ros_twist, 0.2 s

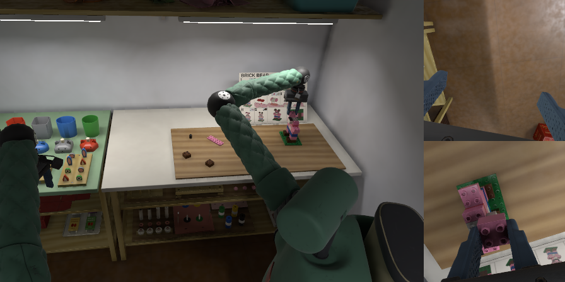R 82 -1022 190, 0 0 -100, 98 20 0, 30. L 864 -52 327, 0 0 -100, 0 100 0, 110. Base. Camera 269 564 1071, 12 -81 -58, -98 -18 6

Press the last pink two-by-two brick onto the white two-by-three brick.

right_twist: {linear: {x: -0.091, y: -0.087, z: -0.048}, angular: {x: 0.04, y: 0.00, z: 0.24}}
right_gripper: {position: 0.000}
left_twist: {linear: {x: 0.000, y: 0.000, z: 0.000}, angular: {x: 0.00, y: 0.00, z: 0.00}}
left_gripper: {position: 0.110}
cmd_vel: {linear: {x: 0.000, y: 0.000}, angular: {z: 0.00}}
